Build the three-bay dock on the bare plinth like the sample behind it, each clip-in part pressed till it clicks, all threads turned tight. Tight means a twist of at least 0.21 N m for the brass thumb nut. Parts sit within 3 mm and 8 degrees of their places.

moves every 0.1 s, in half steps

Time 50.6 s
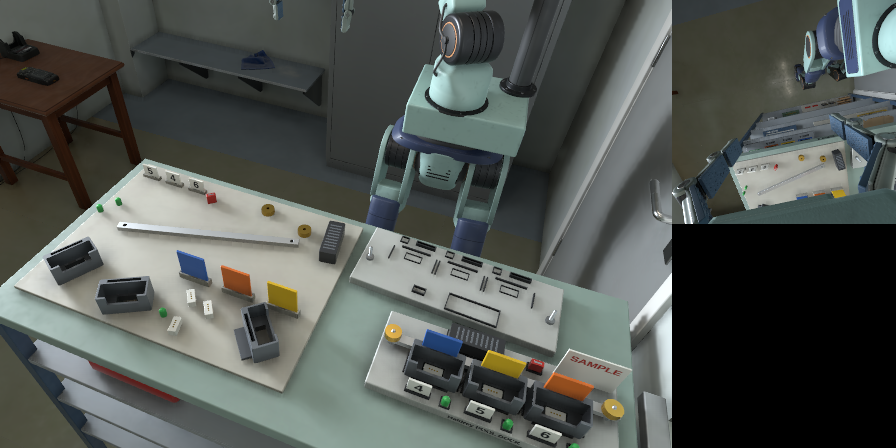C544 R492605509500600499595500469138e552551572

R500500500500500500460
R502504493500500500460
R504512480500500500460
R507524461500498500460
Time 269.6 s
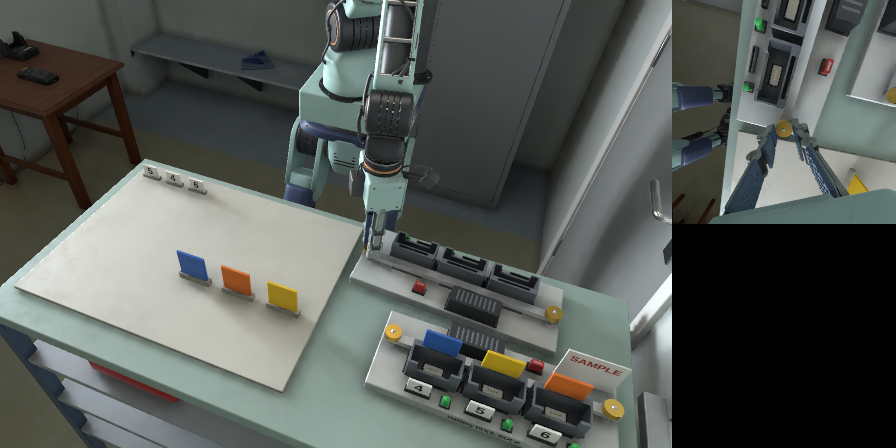C544 R526667409501600499502499400027e530533470

R500500500501616501500
R500500500500616500500e544510503
R500500500500614500500
R500500500501614501500
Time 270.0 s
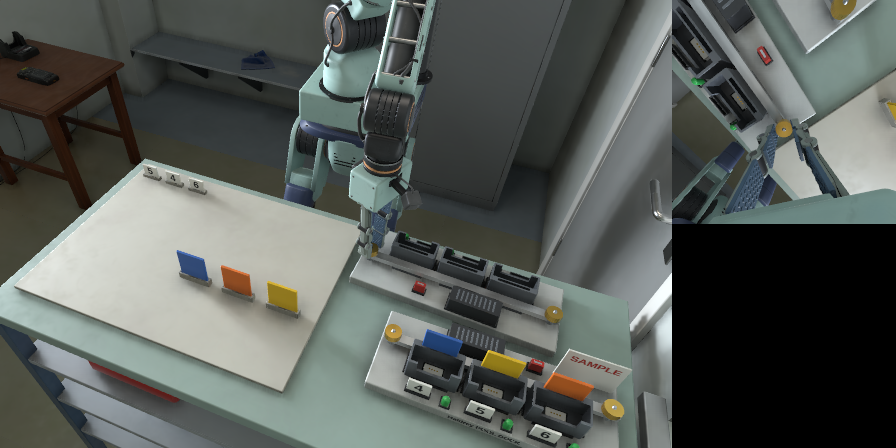C544 R526667409501600499426500433027e539535471

R500500500501614501500
R500500500500600500500
R500498500500582500500
R500498500500548500500
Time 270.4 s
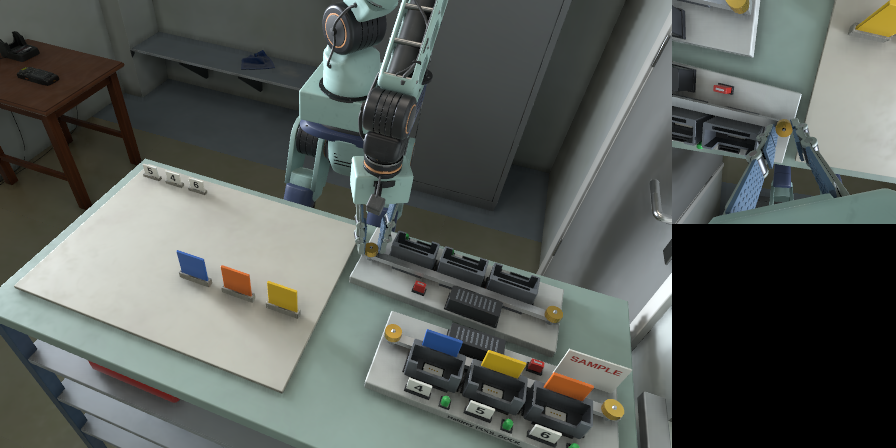C544 R526667409501600499400500495027e546538471

hold
R500498500500502500500
hold
R500498500500496500510
R500498500500472500507
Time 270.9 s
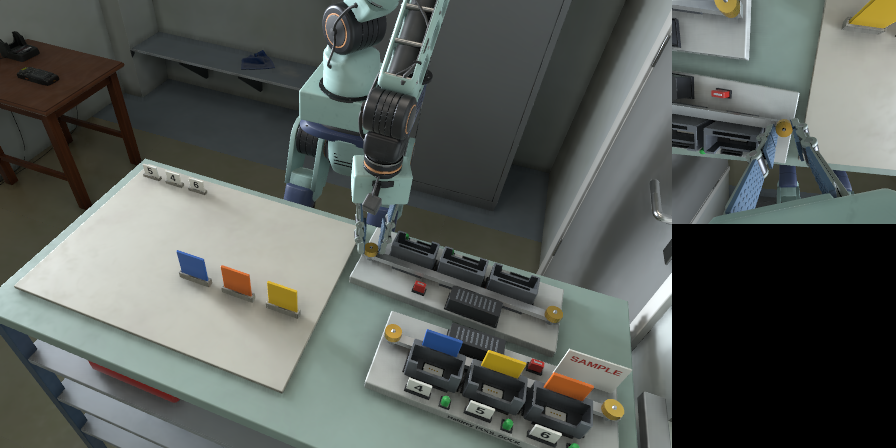C544 R526667409501600499400500497027e547538471

R500498500500446500500
R499500501500416500500
R500502500500394500500
R500502500500384500500
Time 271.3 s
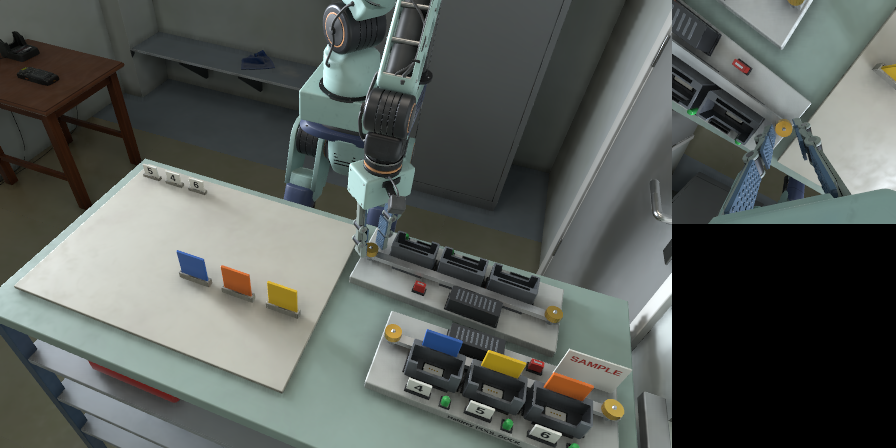C544 R526667409500600499418500442034e541536471

R500500500500384500500
R500500500500382500500
R500500500500384500500
R500500500500384500500
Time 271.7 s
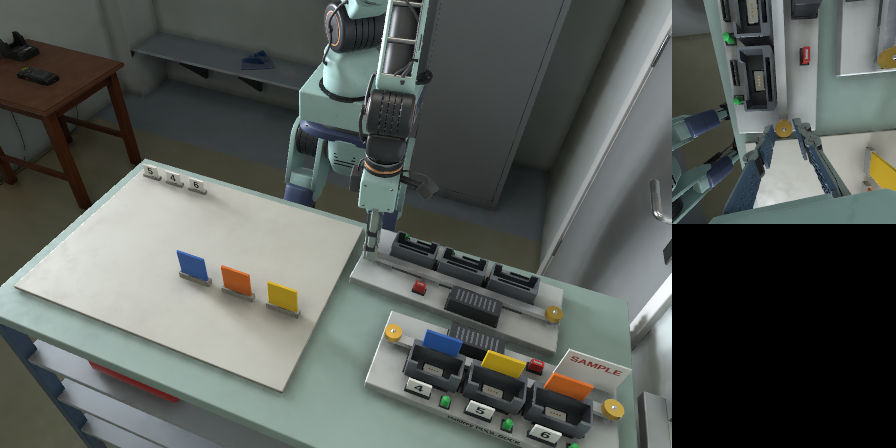C544 R526667409500600499492499400034e533534470

R500500500500384500500
R500500500500382500500
R499500501501382499500
R499500501501382499500
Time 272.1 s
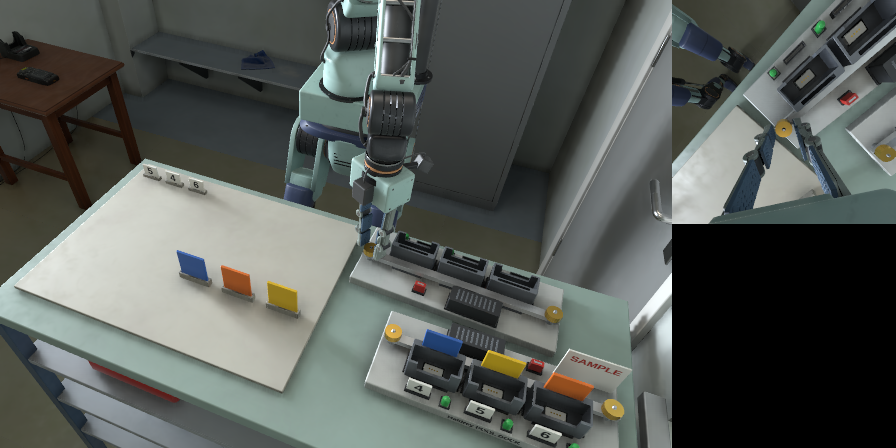C544 R526667409500600499571499430034e526533470

R500500500500384500500
R501500501500384500500
R500500500500382500500
R499500499500382500500
